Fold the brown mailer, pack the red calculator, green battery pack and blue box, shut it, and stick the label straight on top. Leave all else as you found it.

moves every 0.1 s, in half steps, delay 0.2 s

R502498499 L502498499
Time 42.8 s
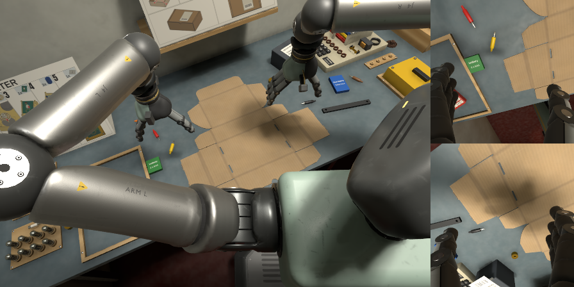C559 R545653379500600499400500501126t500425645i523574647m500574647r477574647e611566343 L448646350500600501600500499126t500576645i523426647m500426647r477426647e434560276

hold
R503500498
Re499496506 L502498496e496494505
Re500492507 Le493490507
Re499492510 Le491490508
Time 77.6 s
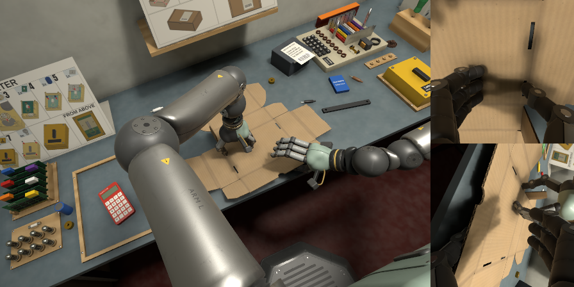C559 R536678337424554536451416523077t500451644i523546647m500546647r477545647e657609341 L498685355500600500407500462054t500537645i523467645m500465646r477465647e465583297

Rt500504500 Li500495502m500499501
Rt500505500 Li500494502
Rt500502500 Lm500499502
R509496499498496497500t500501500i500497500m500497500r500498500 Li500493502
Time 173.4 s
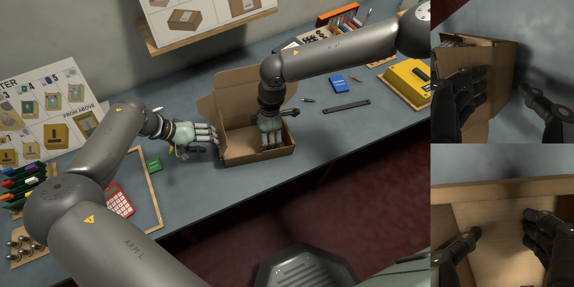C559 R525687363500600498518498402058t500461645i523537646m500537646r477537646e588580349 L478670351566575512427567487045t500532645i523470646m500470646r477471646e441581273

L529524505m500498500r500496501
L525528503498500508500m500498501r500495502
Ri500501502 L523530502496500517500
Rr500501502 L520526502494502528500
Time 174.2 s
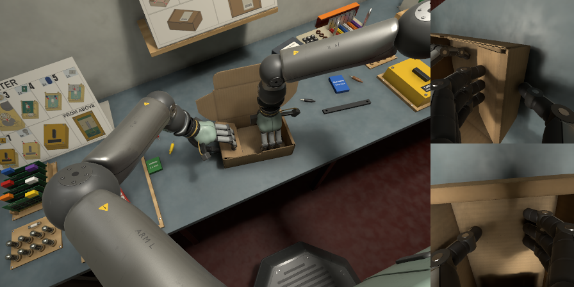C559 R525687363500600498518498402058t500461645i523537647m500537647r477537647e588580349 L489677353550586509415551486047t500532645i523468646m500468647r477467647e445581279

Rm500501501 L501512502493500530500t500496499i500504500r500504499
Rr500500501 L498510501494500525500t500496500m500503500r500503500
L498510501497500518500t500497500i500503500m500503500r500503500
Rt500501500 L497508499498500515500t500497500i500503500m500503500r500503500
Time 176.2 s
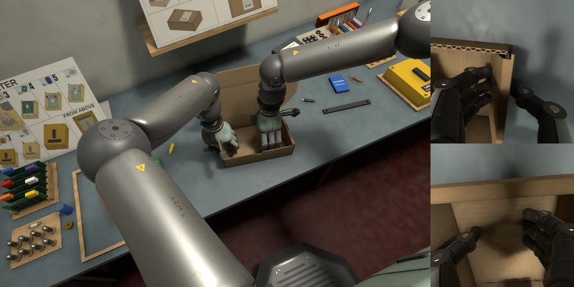C559 R525687363500600498518498402058t500461645i523537647m500537647r477537647e588580349 L487682353510600502402510483022t500517643i523478646m500478646r477478646e456575291

L493498500503500486500t500493498i500508498r500508498
Ri500500501 L494498499504500491500t500493498m500509498
Rm500500501 L496498500t500492497i500509497r500509497
L496498500499500498500t500492497i500510497m500510497
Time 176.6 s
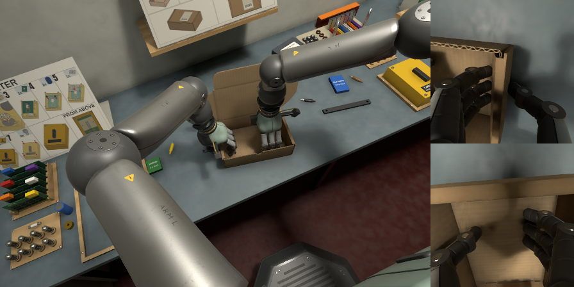C559 R525687363500600499518499402058t500461645i523537646m500537646r477537646e588580349 L487682353522598504404522483019t500516643i523479647m500479647r477479646e452577287

Lt500491497r500510497
Rt500502500 Lt500491496i500511497m500511496
Rr500499501 Lt500490496r500510497
L496498500501500494500t500489496m500512496r500511497
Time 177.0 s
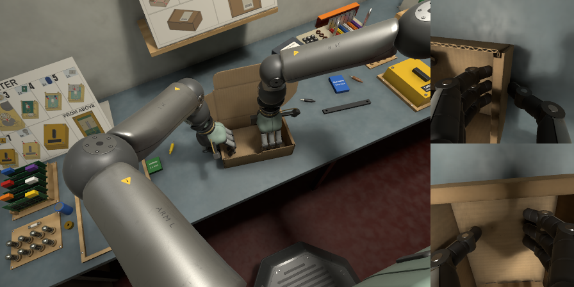C559 R525687363500600499518499402058t500461645i523537646m500537646r477537646e588580349 L487682353524597504404524484018t500515643i523479647m500479647r477479646e452578286

L496498500503500489500t500488495i500512496
L494496499502500485500
Rm500500502r500499502 L493496500502498485500t500487494i500512496m500512496r500511496
L496496500504500483500t500485494i500513496m500513496r500512496
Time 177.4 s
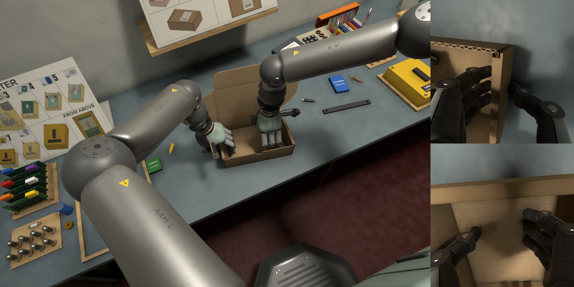C559 R525687363500600499518499402058t500461645i523537646m500537646r477537646e588580349 L487682353527596505405528484017t500515643i523480647m500480647r477480647e450578285

L496494500504500483500t500485494r500512496
Rt500502501 L497494502503500489500t500485493i500512495m500512495r500512496
Lt500484493i500512496m500512496r500511496
Lt500484492i500512496m500512496r500511496
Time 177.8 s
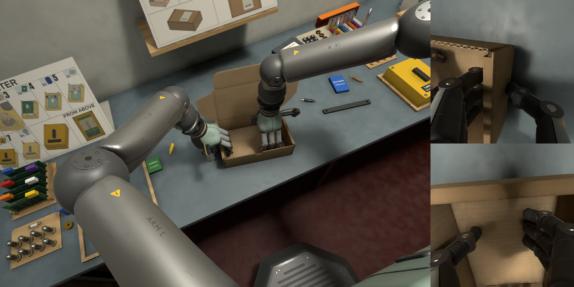C559 R525687363500600498518498402058t500461645i523537646m500537647r477537647e588580349 L486683352538592506409538484010t500512642i523484646m500484646r477484646e447581282

Lt500483492
Lt500482491r500509497
Rt500502500 L501494502t500480490i500510496m500510496r500509497
Rm500500501r500499501 L503496501498500508500i500511496r500510497
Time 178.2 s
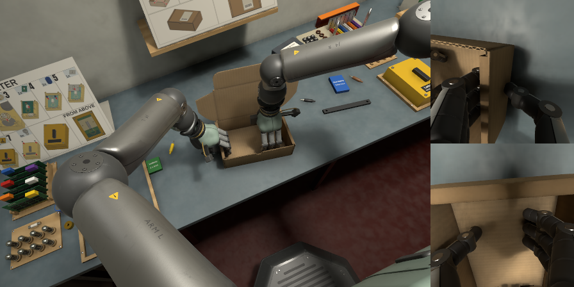C559 R525687363500600498518498402058t500461645i523537647m500537647r477537647e589580349 L486682353539592507410540485005t500511642i523488645m500488645r477488645e447581281

L504498502497500521500m500511496e520476525
Ri500499501 L506500501496500528500
Rt500503500 L506502501495500529500
L504506502493500530500t500479489r500510496
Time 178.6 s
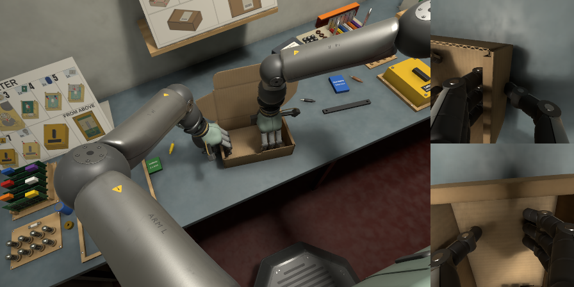C559 R525687363500600498518498402058t500461645i523537647m500537647r477537647e589580349 L486682353530595505406530484004t500510643i523488645m500488645r477489646e449579284

L504508502493500530500
L503510501495500529500
L503512501495500529500
L501512502497500521500
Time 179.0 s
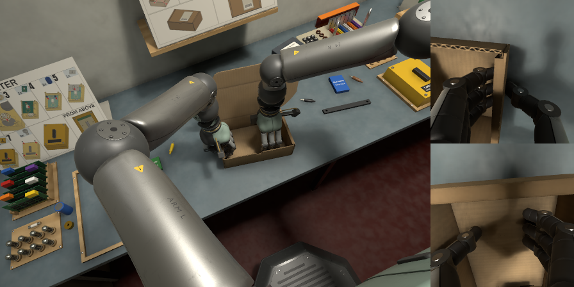C559 R525687363500600498518498402058t500461645i523537647m500537647r477537647e588580349 L486683353511599502402511483004t500511643i523489645m500489645r477489645e456575291

hold
Ri500500501 Lt500477487i500509497m500508497r500508497
L497512499498500501500
Lt500480490i500507498m500507498r500507498
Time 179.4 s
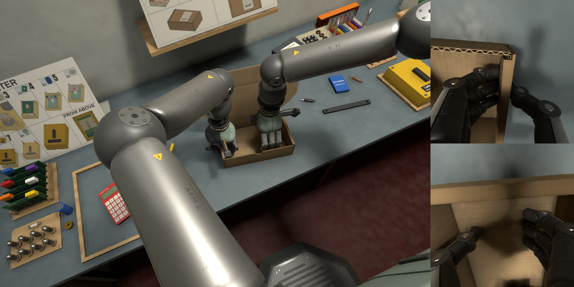C559 R525687363500600498518498402058t500461645i523537647m500537647r477537647e588580349 L487683353497600500402497483004t500511643i523490644m500490645r477490645e462574295

Rr500500501 Lt500492496i500503499m500503499r500503499
Rr500500501 L498510501t500501500i500500501m500500501r500500501
Rt500504500r500500501 L498508501500500500500i500499500m500499500r500499500
Rr500500501 L500506500499500498500m500499500r500499500
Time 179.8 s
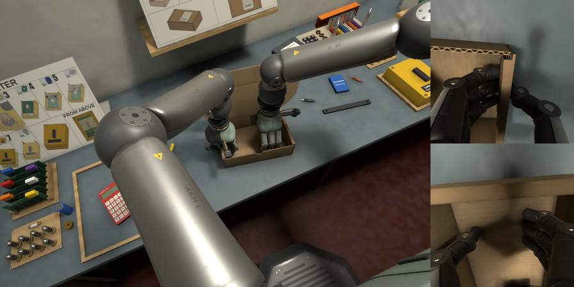C559 R525687363500600498518498402058t500461645i523537647m500537647r477537647e588580349 L487683353497600500402497483005t500512644i523490645m500490645r477490645e462574296

Rr500500501 L500504500t500500499i500499500m500499500r500499500
Rr500499500 L500502500t500502500i500498500m500497500r500497500
Rm500501500r500499500 L500500500t500507500i500493500m500493500r500493500
Rr500499500 Lt500513501i500489501m500489501r500489501
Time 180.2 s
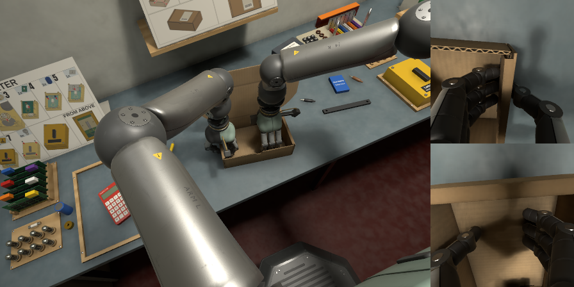C559 R525687363500600498518498402058t500461645i523537647m500537647r477537647e588580349 L487683353498600499402498483008t500514644i523488645m500488645r477488645e462574296

Rr500500501 L500500500502500499500t500516501i500486501m500486501r500486501
Ri500500501r500500501 Lt500514501i500486501m500486501r500486501
Li500490501
hold
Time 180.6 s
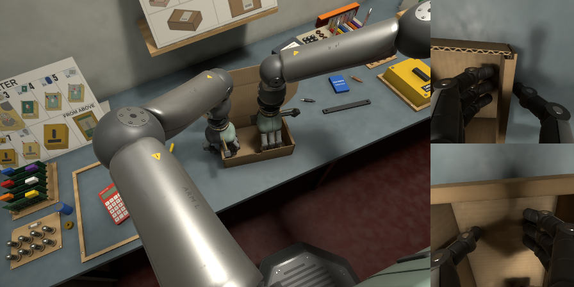C559 R525687363500600499518499402058t500461645i523537646m500537646r477537646e588580349 L487683353498600500402498483027t500523644i523479646m500479646r477479646e462574295

L500500500t500499500i500501500m500501500r500501500
Rm500500501r500499501 L500472500t500495500i500505500m500504500r500504500
L498436501499500498500t500495500i500505500
Ri500499501 L491422501t500495500i500505500m500504500r500504500
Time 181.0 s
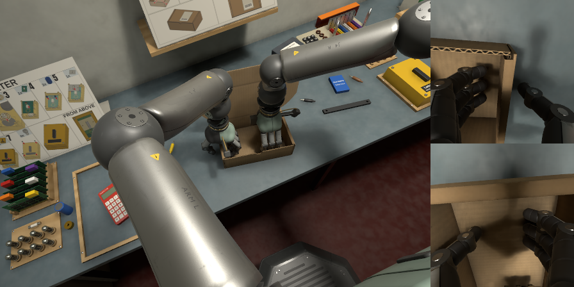C559 R525687363500600499518499402058t500461645i523537646m500537646r477537646e588580349 L487683353498600500402498483044t500532645i523470646m500470646r477470646e461574295

L485432498499500498500t500495500i500504500m500504500r500504500
L482460497m500504500r500504500
L477490498499500498500i500501500m500500501r500501500
Rt500504499 L483512499t500492498i500504500m500503500r500503500
